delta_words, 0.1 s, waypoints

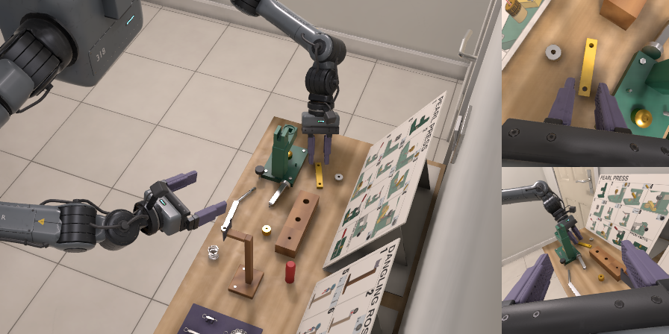R -98 1057 855, 77 21 61, 62 0 -78, 94. L 175 1286 1156, -1 85 -53, -100 0 2, 30. Base. Camera 2114, 0 75 66, 100 0 0

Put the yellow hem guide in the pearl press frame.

R down 1 L right 1 down 5 tipaway 0 B500500500
